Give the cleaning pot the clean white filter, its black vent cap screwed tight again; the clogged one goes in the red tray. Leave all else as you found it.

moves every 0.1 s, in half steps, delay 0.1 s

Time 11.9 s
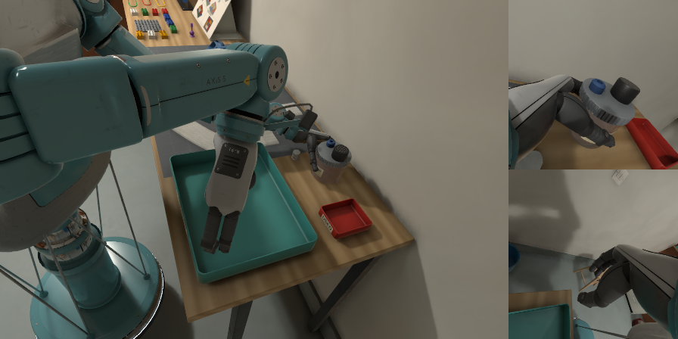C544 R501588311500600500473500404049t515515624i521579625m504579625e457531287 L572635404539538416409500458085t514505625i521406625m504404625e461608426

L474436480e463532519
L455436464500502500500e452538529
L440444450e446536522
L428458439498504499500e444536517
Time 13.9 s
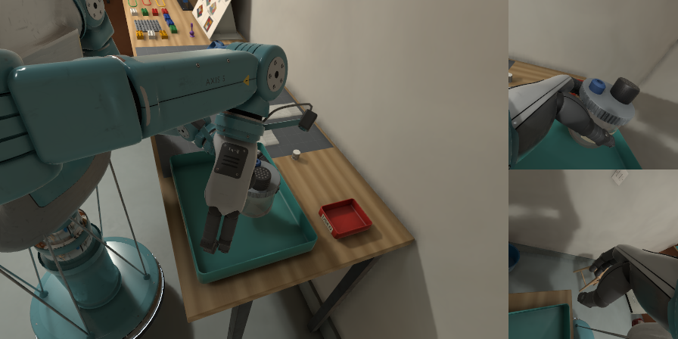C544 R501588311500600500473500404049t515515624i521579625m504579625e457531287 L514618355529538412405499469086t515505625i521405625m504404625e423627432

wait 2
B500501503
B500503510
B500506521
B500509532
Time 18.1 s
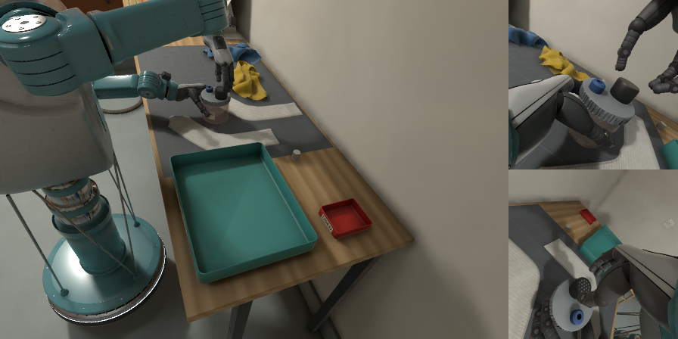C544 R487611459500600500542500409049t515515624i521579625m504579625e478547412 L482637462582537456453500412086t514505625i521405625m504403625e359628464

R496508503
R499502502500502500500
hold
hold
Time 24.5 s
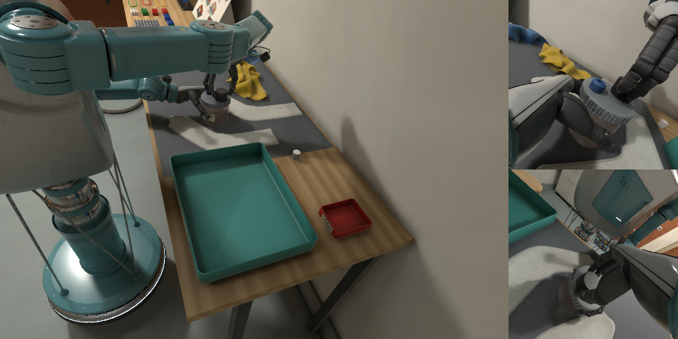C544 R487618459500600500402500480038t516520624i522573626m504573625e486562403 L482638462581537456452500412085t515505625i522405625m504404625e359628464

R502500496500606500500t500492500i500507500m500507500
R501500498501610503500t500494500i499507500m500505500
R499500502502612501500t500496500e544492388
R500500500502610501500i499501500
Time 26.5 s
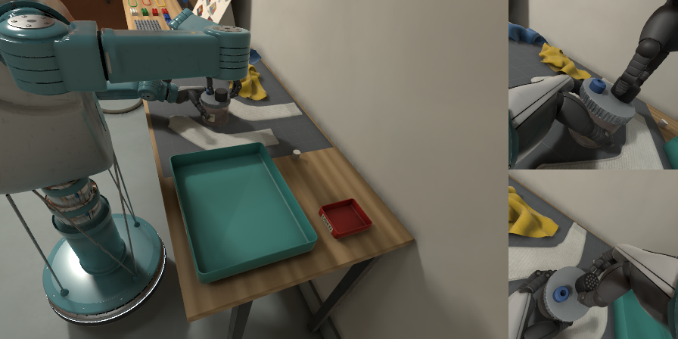C544 R487619459500600501596500474049t515515624i521579626m504579625e490557397 L482638462581538456452500412085t515505625i522405625m504404625e359628464

R501500498497610501500e448466577
R503500499498610499500e447478565
R502498501501596498500
R498500499500574500500
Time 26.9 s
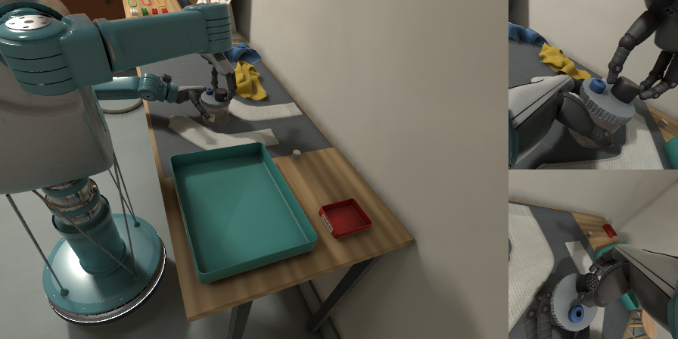C544 R487618459500600500554500416049t515515624i521579626m504579625e480554410 L482638462581538456452500412085t515505625i522405625m504404625e359628464

R500502500500546500500
R500502500500520500500
R500500500
hold
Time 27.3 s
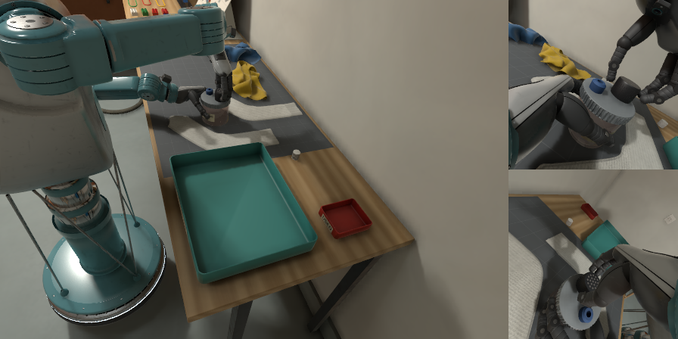C544 R487619459500600500541500409049t515515624i521579626m504579625e478556412 L482638462581538456452500412085t515505625i522405625m504404625e359628464

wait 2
Ri500499500
R500500500500498500500t500506500i500494500m500494500
R500500500500496500500t500512500i500488500m500488500
R501500498500494500500i500488500m500488500
R501500498500486500500t499500500i500500499m500501500
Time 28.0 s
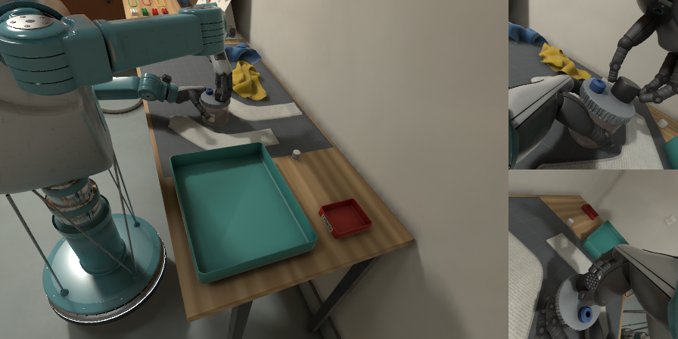C544 R487618459500600500544500410036t515520625i521571626m504570626e479556412 L482638462581538456452500412085t515505625i522405625m504404625e359628464

R500500500500452500500t500507498i500498498m500503499e517478484
R501502503500414500500t501516496i499493497m500500498e529460470
R500500500500394500500t501519495i499490497m500496498
R499500497500392500500t500516496i500490498
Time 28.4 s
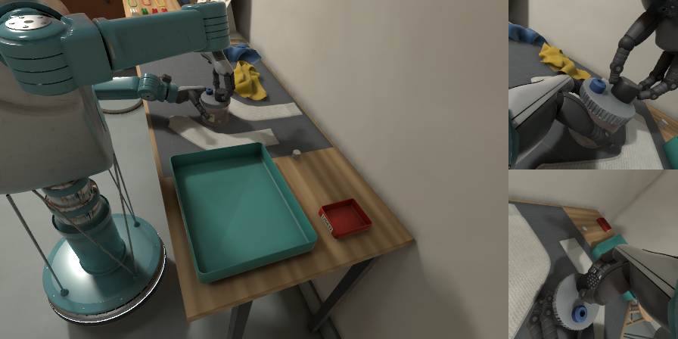C544 R487619459500600500583500444034t517523624i521571624m504572624e484550406 L482638462581537456452500412085t515505625i522405625m505404625e359629464

R501500498500392500500t499518496i500488498m500494499
R501500498500390500500
R501500498500390500500
R501500498500390500500e538476416
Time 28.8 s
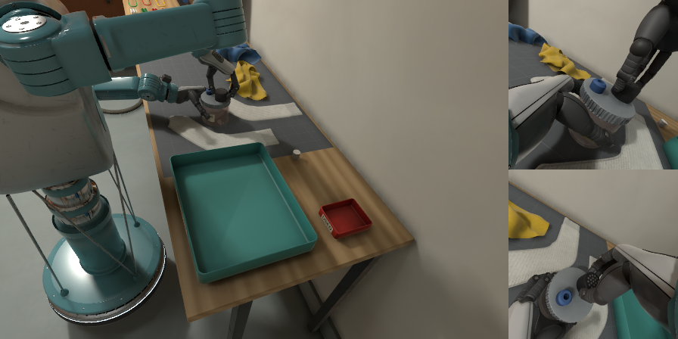C544 R487618459500600500598500520033t517522624i521570625m504571625e493545392 L482638462581537456452500412085t515505625i522405625m505404625e359629464

R501500498500390500500
R502500496500392500500
R504502497500392500500e522490421
R504502497499396502500
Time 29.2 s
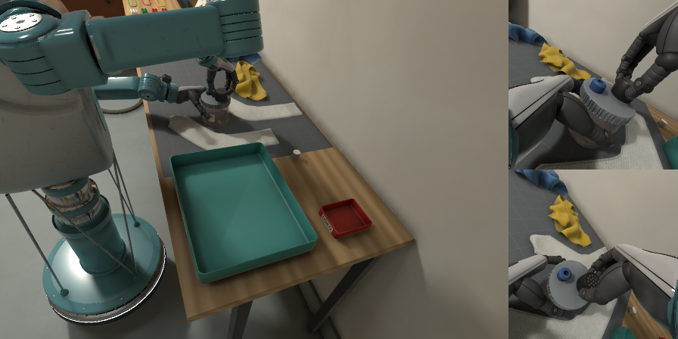C544 R486618459500600500563500578033t517523624i521570625m504571625e498542376 L482638462581537456452500412085t515505625i522405625m504404625e359628464

R504502497499414502500
R505502498502434501500e498476486
R505502498500446500500
R504500500500450500500e499498502
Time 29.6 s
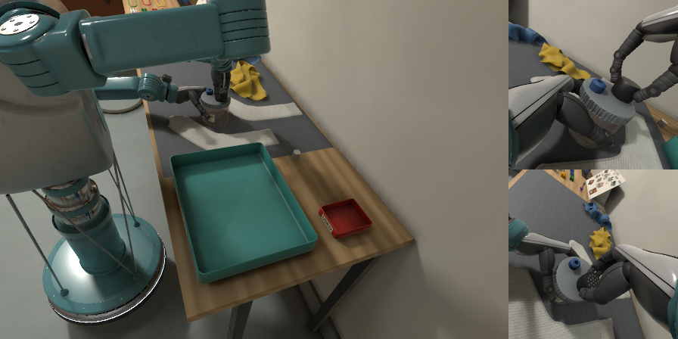C544 R486618458500600500510500600033t517523624i521570625m504572625e498537371 L482638462581538456452500412085t515505625i522405625m504404625e359628464

R506500501500448500500e510540489
R506502501500446500500e515572479 Lt498465501i498528499m501516498
R504500500500442500500t498518495e513590484
R504500502500440500500e505588498
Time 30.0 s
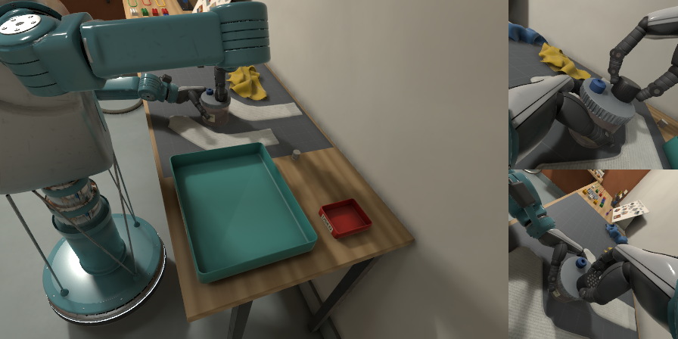C544 R486618458501600500472500596033t517523624i521570625m504572625e500548368 L482638462581538456452500412085t515505625i521405625m505404625e359628464

R506502501499424502500e495586527
R506502501499404502500
R504502500499392502500
R504500502500390500500
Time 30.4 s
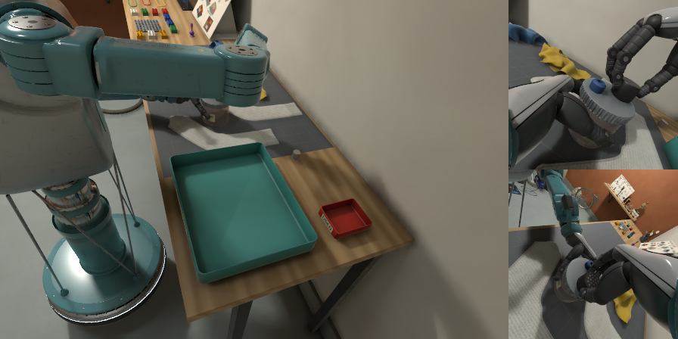C544 R487618458500600500423500563033t517523624i521570625m504572625e498562378 L482638462582538456452500412085t515505625i521405625m505404625e359628464

R504500502500390500500
R501502503500392500500e442490619
R501500503500410500500t497517495m500494498
R501500503498434499500
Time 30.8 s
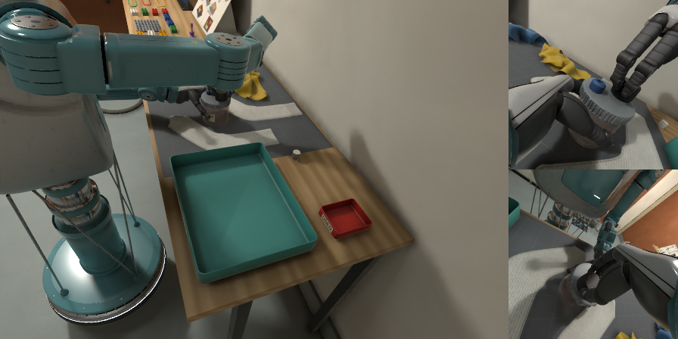C544 R487618458500600501400500491033t516523624i521570625m504572625e488561400 L482638462582538456453500412085t515505625i521405625m505404625e359628464

R499500502498462499500
hold
hold
hold
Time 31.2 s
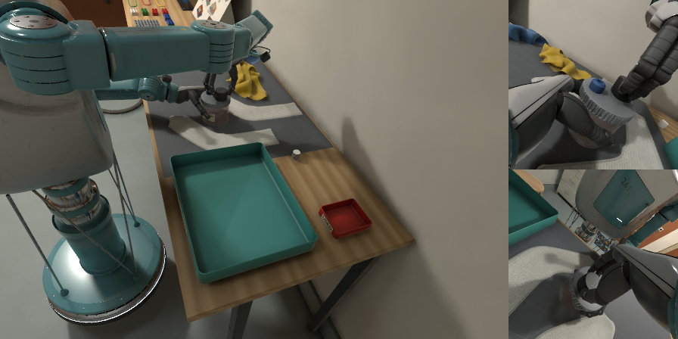C544 R487618458500600500405500468033t514523624i521570625m504572625e484561405 L482638462582538456453500412085t515505625i521405625m505404625e359628464

Rt500510498i500494499m500496499
R499498502t500501500i500499500m500499500
Rt500499500i500501500m500501500
R499498502500506500500t500499500i500502500m500502500
R499500502500542500500t500499500i500502500m500502500
R500502500500582500500t500498500i500502500m500503500e558500417
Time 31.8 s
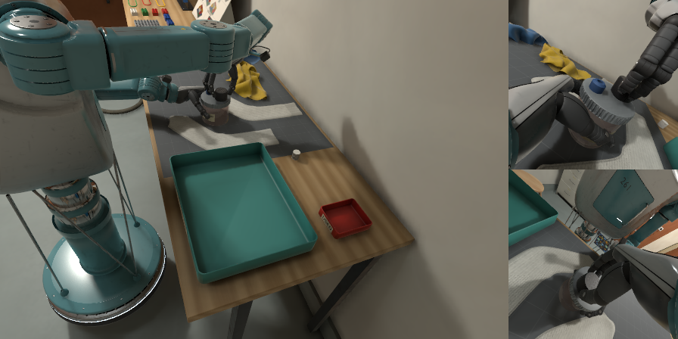C544 R487618459501600500402501479038t515520624i522573625m504574625e487562402 L482638462582537456452500412085t515505625i521405625m505404625e359628464

R501502498500602500500t500494500i500506500m500505500
R501500498502606501500i499507500m500504500
R500500500502606501500t500496500e544492392
R500500500502606501500i500502500
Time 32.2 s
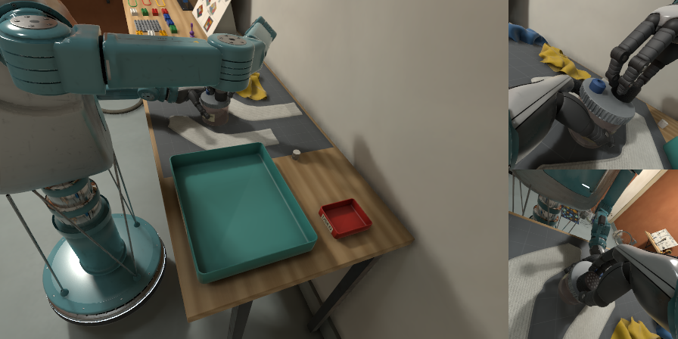C544 R487618458501600500410501543048t515515624i521579625m504578625e498561380 L482638462581537456452500412085t515505625i521405625m505404625e359628464

R500498500502602501500i500499500e522466417
R499498502502596501500i500499500e512440446
R499500502502582501500e502414479
R500500500501566503500e494410499
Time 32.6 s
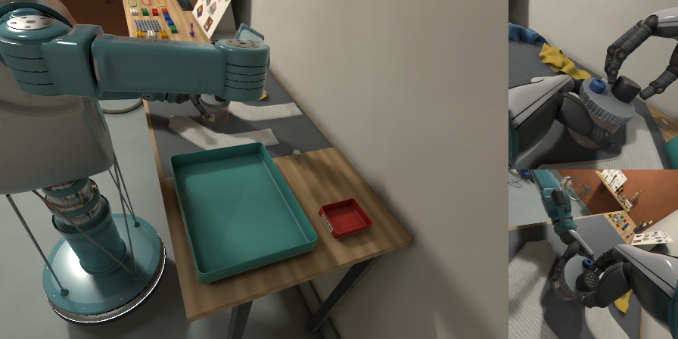C544 R487618459501600499460501591049t515514624i521579625m504579625e500549369 L482638462581538456452500412085t515505625i521405625m505404625e359628464

R500500500501558503500
R500500500502556501500
R498500499500556500500
R500500500499560502500
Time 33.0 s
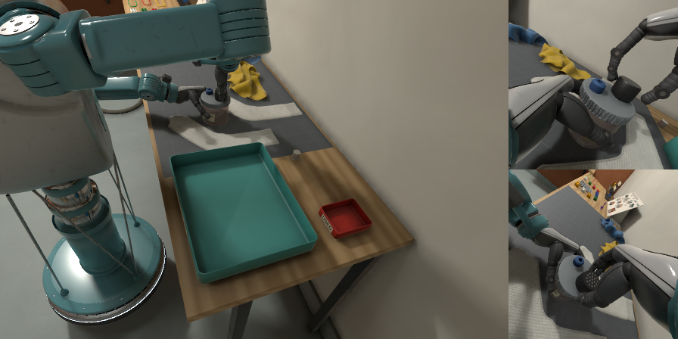C544 R487618458501600500500500600050t515514624i521579625m504579625e498536371 L482638462581537456452500412085t515505625i521405625m505404625e359628464

R501500503502564501500
R503500504503572499500
R503498504501588498500e493518544
R503498504500600500500
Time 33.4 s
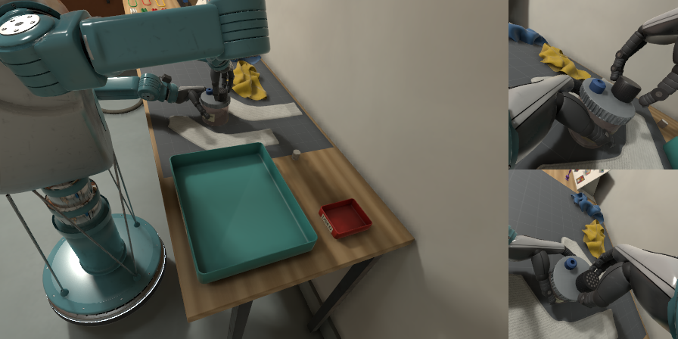C544 R487618458500600500555500583050t515514624i521579625m504579625e498541375 L482638462581538456452500412085t515505625i521405625m505404625e359629465

R501500503500606500500e476506578
R502500501500606500500 Lt497466502i500528499
R500500500500606500500
R500504500500606500500e462522579
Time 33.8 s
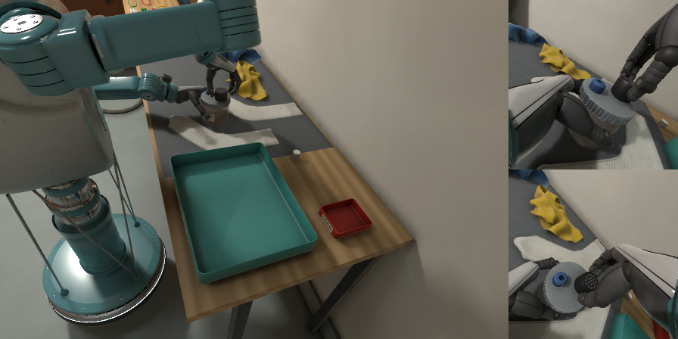C544 R487618459500600500598500522050t515514624i521579625m504579625e493544391 L482638462581537456452500412086t515506625i522406625m505404625e359628464

R500502500500606500500
R500500500498596499500
R501500498498576499500
R501502498498550499500
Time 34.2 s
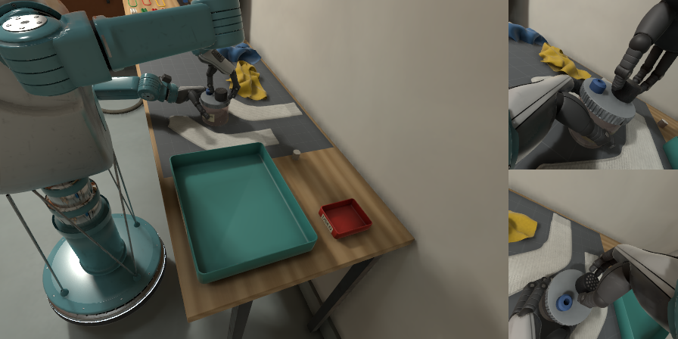C544 R487618459500600500590500456050t515514624i521579625m504579625e486549404 L482638462581538456452500412086t515506625i522406625m505404625e359628464

R500502500500524500500
hold
R500500500
hold
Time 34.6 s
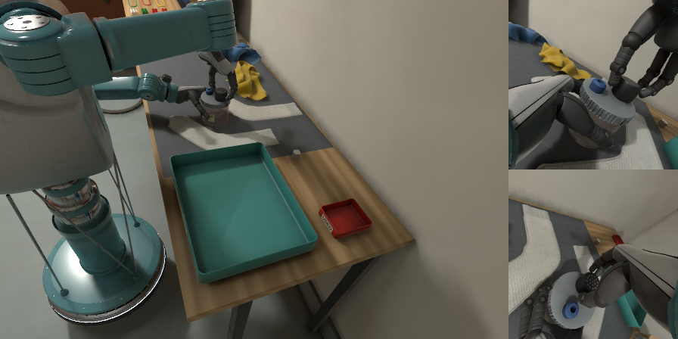C544 R487618459500600500584500446049t515514624i521579625m504579625e485551406 L482638462581538456452499412086t515506625i522406625m505404625e359628464

Rt500502500i500498500m500498500
R500500500500498500500t500508500i500492500m500493500
R500500500500496500500t500512500i500488500m500488500
R500500500500494500500t500511500i500489500m500489500e501490498
R500500500500488500500t501501500i500501500m500502500 Lt498465502m500515499
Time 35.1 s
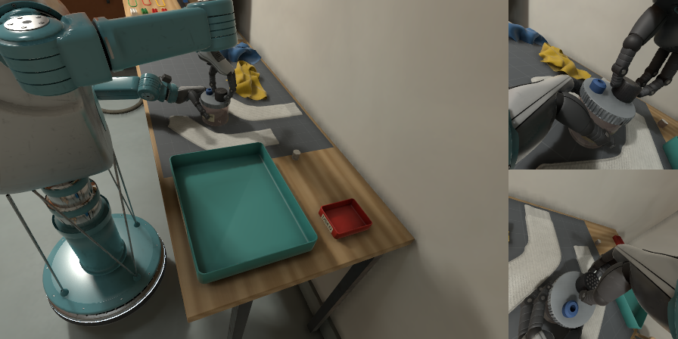C544 R487618459500600500586500449036t515520625i521570626m504570626e485550405 L482638462581538456452499412086t515506625i522406625m505404625e359628465

R500500500500458500500t501508498i500498498m500503499
R500500500500422500500t501516496i500493497m501500498
R501500498500400500500t500518495i500489497m501496498e537470440
R501500498500394500500t500519496i500486498m500493499
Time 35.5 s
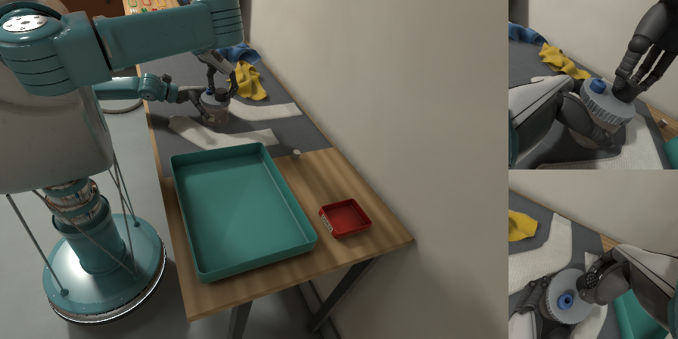C544 R487618459500600500600500494035t516522624i521571625m504572624e490546398 L482638462581537456452500412086t515506625i522406625m505404625e359629464

R501500498500394500500i499486497m500494499e537474422
R501500498500396500500
R501500498500396500500
R501500498500394500500t500519495e524490422
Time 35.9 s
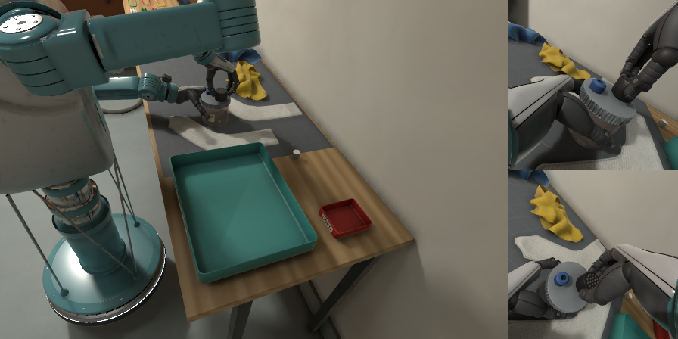C544 R486618459500600500577500564034t516522624i521571625m504570625e497542381 L482638462581537456452500412086t515506625i522406625m505404625e359628464

R501500498500398500500 Lt499466502
R501502498499402502500e507474452
R501502498499416502500e496460482
R501500498502434501500
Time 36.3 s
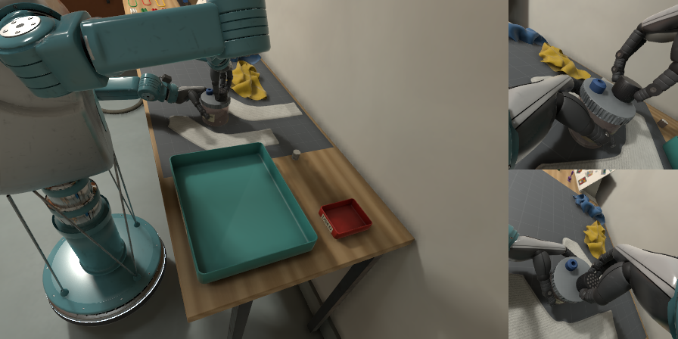C544 R486618458500600499518500598034t516522624i521571625m504571625e498536372 L482638462581538456452500412086t516506625i522406625m505404625e359629464

R503500499500448500500e497486501
R504500502500452500500e509528487
R502500501500446500500e518570478
R503500499500438500500t499515497i500489498m500496499e518598478
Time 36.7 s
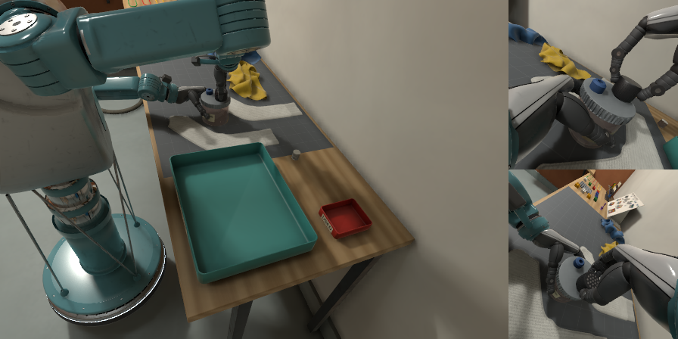C544 R486618459500600500481500598034t515522624i521571625m504571625e499541370 L482638462581538456452500412086t516506625i522406625m505404625e359628464

R503500499500434500500t500517496i500488497m500495499e510600494
R501500498500426500500e499586515
R501502498500410500500t500518496i499487497
R503502499500398500500
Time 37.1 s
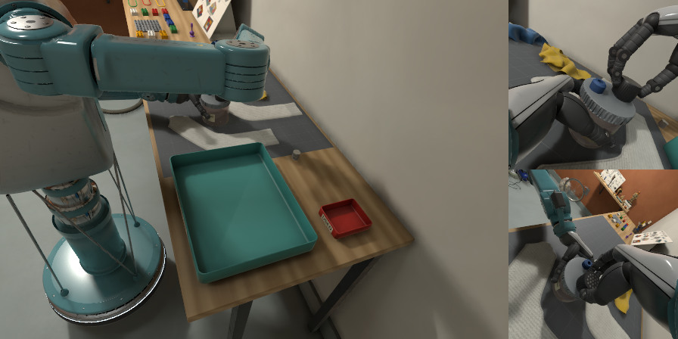C544 R487618458500600500433500574034t515522624i521571625m504571625e500559373 L482638462581538456452500412086t516506625i522406625m505404625e359628464

R503500499500394500500
R501500498501394498500i500487497e463504604
R500502500501394498500
R500500500499404497500e443488603
